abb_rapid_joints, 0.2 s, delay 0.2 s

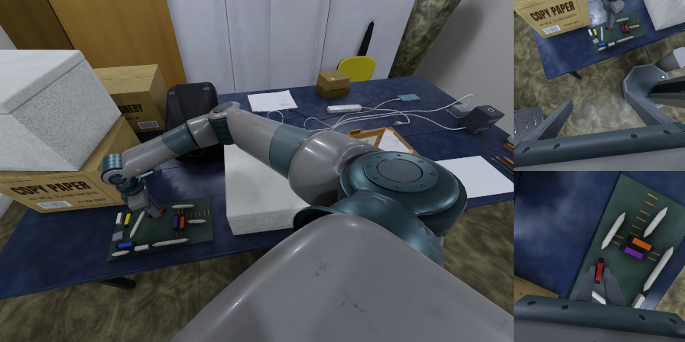R joints 72 13 -95 82 -107 79 -2, 615 -6 779, 0 0 -100, -95 30 0, 20. L joints 110 95 -85 137 108 -90 -1, 373 415 1113, 21 -22 -95, -71 -70 0, 128. Torso joints 731. Base. Head -45 52. Camera 108 -50 1450, 44 -44 -78, -70 -71 0
T_ROB_R: MoveAbsJ [72.0,13.4,-94.5,81.7,-106.6,79.0,-1.7], vmax, fine, tool0;
T_ROB_R: g_MoveTo 20.4;
T_ROB_L: MoveAbsJ [110.3,94.7,-85.3,136.5,107.6,-90.4,-0.8], vmax, fine, tool0;
T_ROB_L: g_MoveTo 128.0;
Set_torso [731.1];
Set_base [0.0,0.0,0.0];
Set_head [-44.6,51.6];

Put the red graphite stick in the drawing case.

T_ROB_R: MoveAbsJ [71.7,13.2,-94.7,81.3,-106.8,78.7,-1.8], vmax, fine, tool0;
Set_base [0.1,0.0,0.0];
Set_head [-44.5,51.5];
